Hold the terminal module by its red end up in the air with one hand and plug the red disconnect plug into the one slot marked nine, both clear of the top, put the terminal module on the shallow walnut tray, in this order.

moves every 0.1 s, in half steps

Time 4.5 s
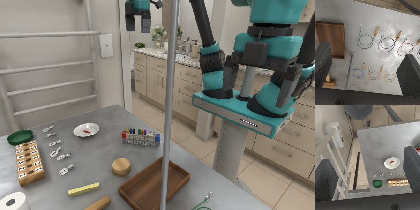C524 R480513457500600501568501426094 L549534337501600500567500426094

R500500500500500500460 L500500500500500500461
R496508492500494502460 L486506507500490500500
R487520481502484504460 L467516518500472500500
R481528473504476504460 L443528531500454500500
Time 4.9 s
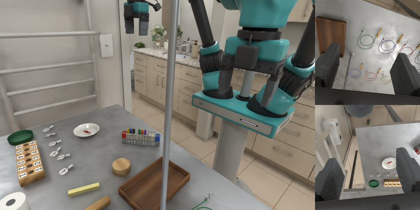C524 R478516454498600502573503432071 L544536340501600500577500437069

R479528473504474506460 L428534537500442500500
R479530471502476506468 L418538544500434500500
R479532469502474506500 L412540546500430500500
R481530471504474506500 L414540546500430500500
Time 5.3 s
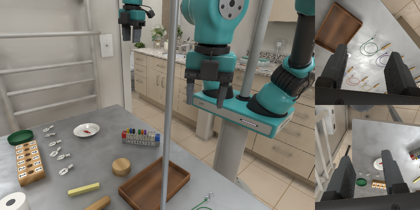C524 R473523448493600503585507448035 L526544349501600500598499481055

R479530471504474506500 L412542546500428502500
R481530471504476506500 L412542546500428502500
R479530473504476506500 L412542546500428500500
R479528473506474504500 L414540546500430500500
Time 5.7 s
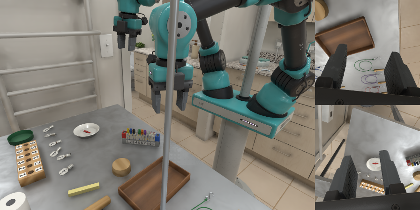C524 R469529441489599506593512465034 L506554359501600500593499536055

R479530471506474504500 L414540546500428502500
R481530471504476504500 L414540546500428502500
R481528473504478506500 L412542548500428502500
R487520481504484504500 L412544548500428500500
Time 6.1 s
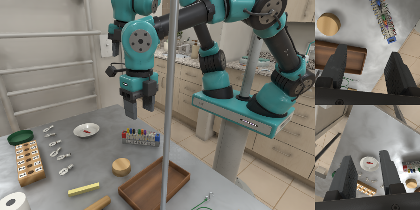C524 R465535435485599508597516483034 L487563369501600500562500579055

L416540544500430500500
R498502500 L416546544500432502500
L426552539500438502500
L447554528500456500500
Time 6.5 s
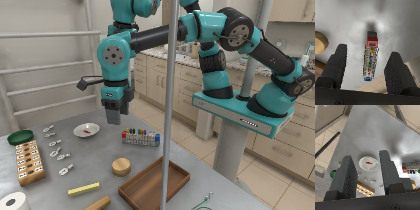C524 R464536435484598508597517484034 L470573378500600500518500598055

L473550513500478500500
L490536504500492500500
L498516500
hold
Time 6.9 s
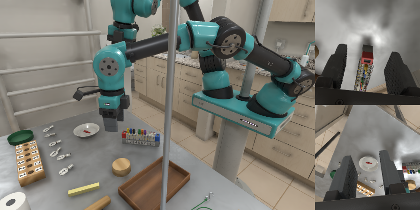C524 R464536435484598508597517484034 L468579379501600500511500599055

hold
L502504500500500502483
L512522503
L522540505
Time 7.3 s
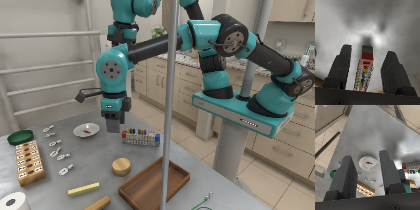C524 R464536435484598508597517484034 L470582380500600500511500599040

L520552503
L514552501
L508546502
L502534502
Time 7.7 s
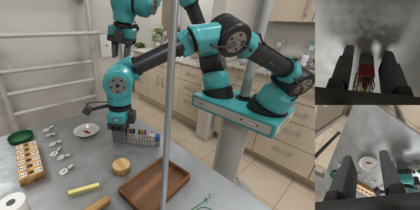C524 R464536435484598508597517484034 L473593380500600500511500599038

L500520500
L500506500
hold
L500498500500500498462
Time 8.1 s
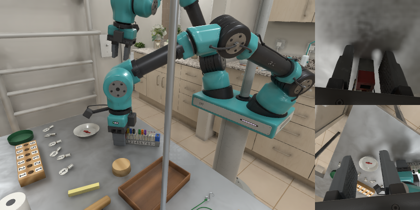C524 R464536435484598508597517484034 L473595380500600500511500599037

hold
hold
hold
hold
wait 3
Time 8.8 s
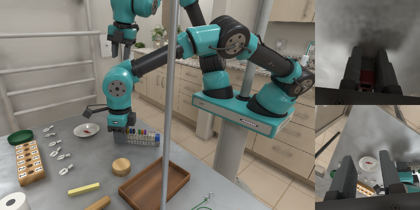C524 R464536435484598508597517484034 L473594380501600500511500599020

L500472500500502500500
L502442498500508500500
L504426494500526500500
L507432486500546498500
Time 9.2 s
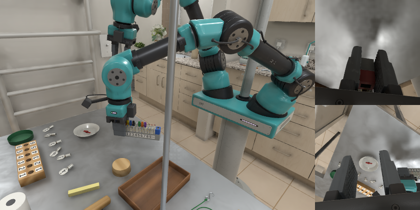C524 R464536435484598508597517484034 L473584379500600500521500598020

L509454482500560498500
L511480477500568498500
L511494477500572498500
L511494477500572498500
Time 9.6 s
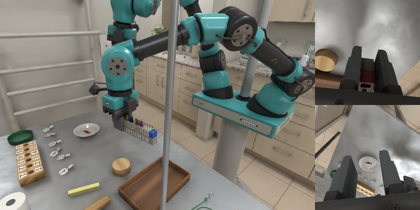C524 R464536435484598508597517484034 L475578375502600500565499576020

L511492477500572496500
L511492477500572496500
L511494477502572496500
L511492477502574498500
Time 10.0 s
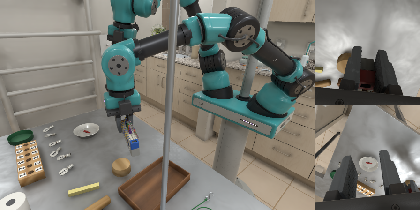C524 R464536435484598508597517484034 L478576370504600499595496530020

L511492477502572498500
L511492477502572498500
L511494477502572496500
L511492477502572496500
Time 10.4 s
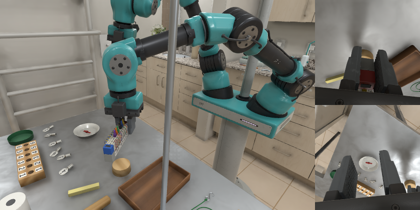C524 R464536435484598508597517484034 L480575365505600499597495476020

L511494477502572496500
L511492477502572498500
L511492477504572498500
R498502496500496500500 L511492477504572496500
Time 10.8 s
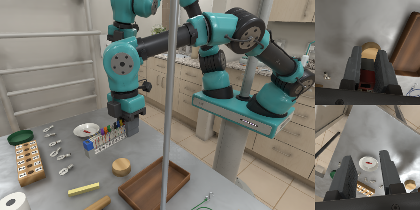C524 R464536435484598508597517484034 L483573360507600498570494429020

R485520481506482504500 L511494477504574496500
R470542461510464506500 L511492477504572498500
R455566440516446507500 L511492475506572498500
R445578428522434509500 L511492477506572496500
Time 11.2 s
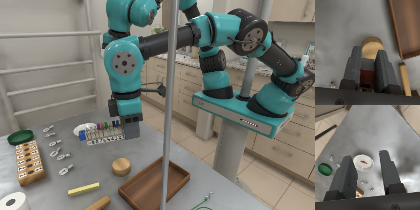C524 R458544427479597510597520511034 L485571355508600498522497402020

R440586421526428509500 L511494477506572496500
R438586419528428509500 L509492480506572496500
R440586421530430509500 L511494479506572496500
R440588419532428507500 L511494477506574496500
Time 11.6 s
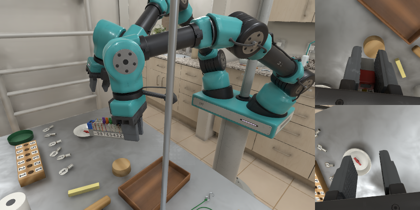C524 R445563410467593516576516563034 L487570351510599498467502405020

R445584424532434505500 L511492475506572498500
R449580434530444505500 L511494477508572496500
R466568453520462503500 L511494477508572496500
R483554477510480504500 L509492480508572496500
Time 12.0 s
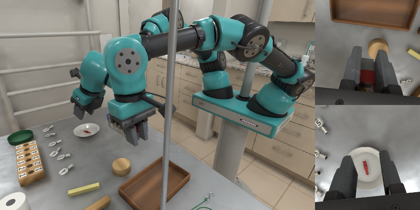C524 R435580396457588520544501590034 L490569345512599498423508437020

R494530490 L511490479508570496500
L511494477508568496500
L509494480508562498500
R500500500500498500500 L507496484508554498500
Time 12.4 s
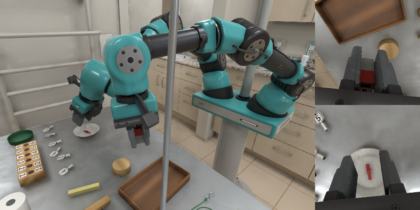C524 R434583395456587520541500591034 L492567341514599498402513483020

L507494486506546498500
L506496490504538498500
L504498494502522498500
hold
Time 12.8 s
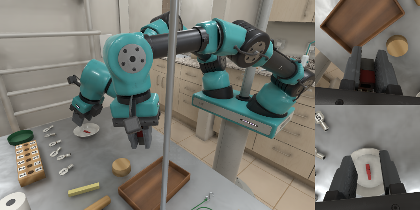C524 R434583395455587520541500591034 L493566338515599497402515511020

L500500500502502500500
hold
L500500500500500500500
hold
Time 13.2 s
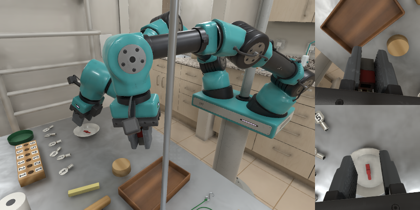C524 R434583395455587520541500591034 L493566338515599497402515512020

hold
R496520496500500500485
R494540492
R494542494
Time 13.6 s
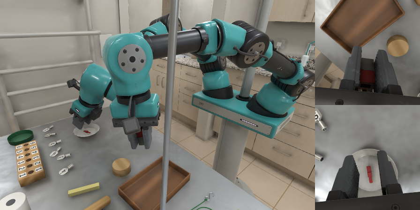C524 R434588394456587520541500591025 L493566338515599497402515512020

R498528498
R500514500
hold
hold
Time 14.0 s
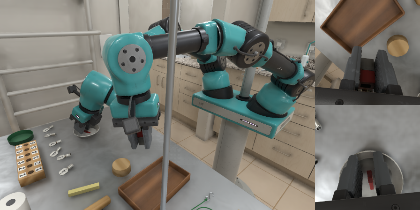C524 R433592394455587520541500591019 L493566338515599497402515512020

R500500498500500500481
hold
hold
hold
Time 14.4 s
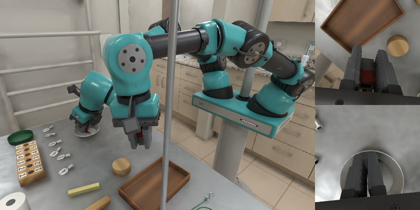C524 R433592393455587520541500591006 L493566338515599497402515512020

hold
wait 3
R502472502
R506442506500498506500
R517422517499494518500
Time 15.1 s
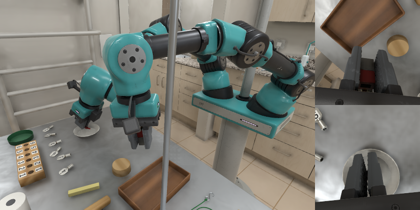C524 R434585394454586520540501592006 L493566338515599497402515512020

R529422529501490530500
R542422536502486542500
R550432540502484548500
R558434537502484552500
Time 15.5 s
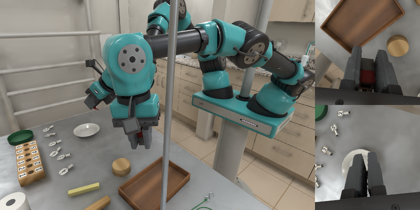C524 R443569401429569514529510595006 L493566338515599497402515512020

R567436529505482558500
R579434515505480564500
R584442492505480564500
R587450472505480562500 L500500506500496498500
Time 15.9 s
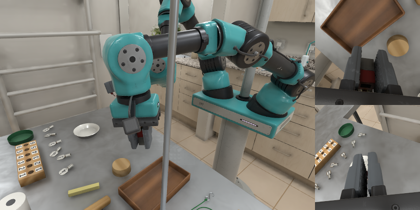C524 R460555404405530502508516598006 L493566338515599497402515512020

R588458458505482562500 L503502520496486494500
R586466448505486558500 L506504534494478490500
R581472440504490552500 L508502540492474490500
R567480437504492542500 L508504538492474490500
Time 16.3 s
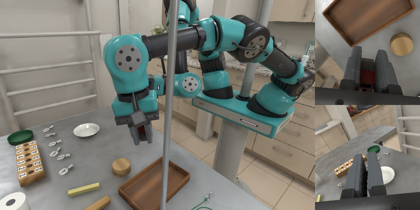C524 R479547394401489491489513599006 L494567345521598495402521497020

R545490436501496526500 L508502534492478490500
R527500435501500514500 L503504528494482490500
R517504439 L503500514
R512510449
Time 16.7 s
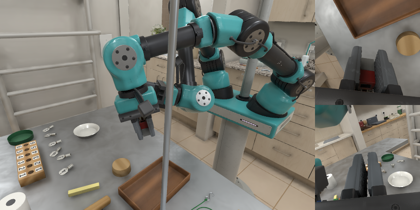C524 R486546380403476489486511598006 L495568350527596493405526483020

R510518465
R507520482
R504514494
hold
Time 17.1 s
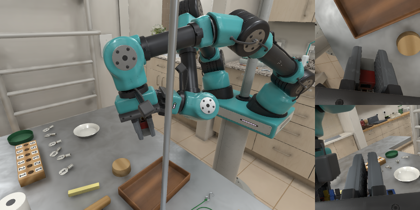C524 R488549375404476489486511598006 L495567350527596494405526484020

hold
hold
R498504502498498500500
R498510504
R498510504498498502500
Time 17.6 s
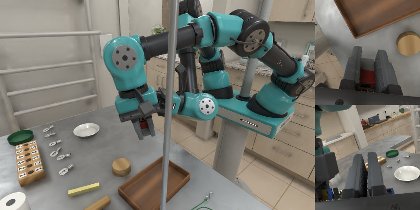C524 R488550376404476488485512598006 L495567350527596494405526484020

R500508500
R502508500
R504508500
R502508500
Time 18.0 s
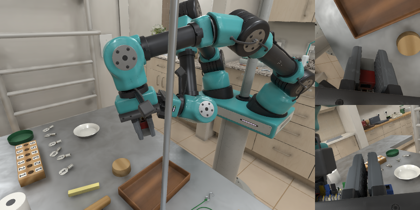C524 R488552376404475488484512598006 L495567350527596494405526484020

R502510498
R504512498
R504512500
R502508500
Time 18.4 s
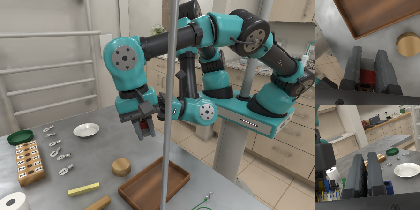C524 R488554376404475488484512598006 L495568350527596492405526484020

R502506500
hold
hold
R502502500500500498510
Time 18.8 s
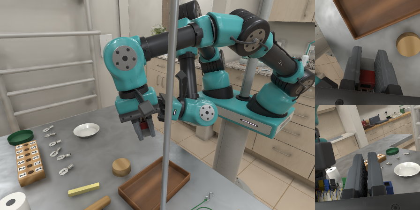C524 R488554376404475488485512598006 L495568350527596492405526484020

R502502500500500498504
R504500500502500500500
R520492503
R534482508506500498540
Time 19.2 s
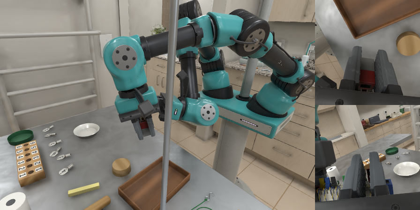C524 R490554376404475488485512598010 L495567350527596493405526484020

R528488507526502495540
R512502505550502490540
R502514504566500489540
R500518504574496491540
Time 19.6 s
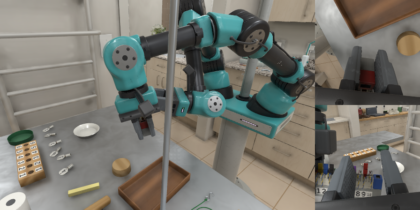C524 R494553378403486482485481597042 L495567350527596494405526484020

R498522502578494491532
R498520502578490493500
R498522502578484497500
R498520502574480501500
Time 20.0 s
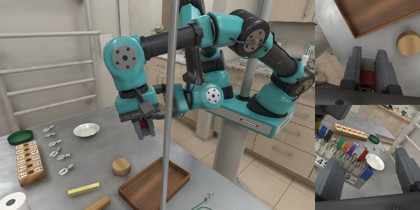C524 R494558378404503471477431569074 L495567350527596494405526484020

R500520502574476503500
R498518502568474503500
R488520497556476505500
R475518489540482506500
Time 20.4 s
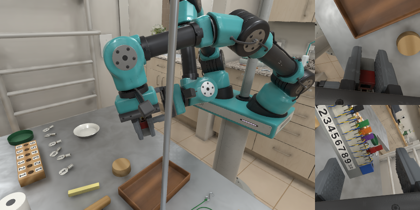C524 R493563378410517460472406522074 L495567350527596494405526484020

R467514485524490503500
R467508485508496500460
R478504491500498500460
R492502496500500500460
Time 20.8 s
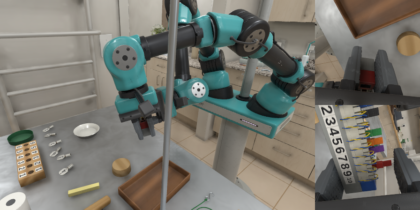C524 R487565375412521457473404510065 L495567350527596494405526484020

R498500498500500500460
R498498500498500500460 L500502500500500500500
R498498500498500500460
R498496500498500500460
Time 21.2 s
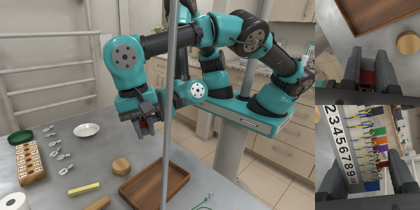C524 R487565375412521457473404509055 L495567350527596494405526483020

R500496500498500500460
hold
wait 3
R498498500498500500515
hold
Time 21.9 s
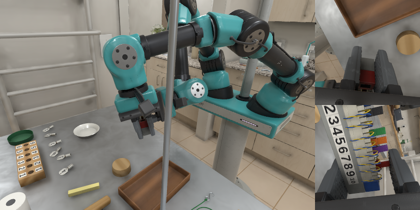C524 R486565375412521457473404509061 L495567350527596494405526483020

hold
hold
L500498500
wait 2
R525496511
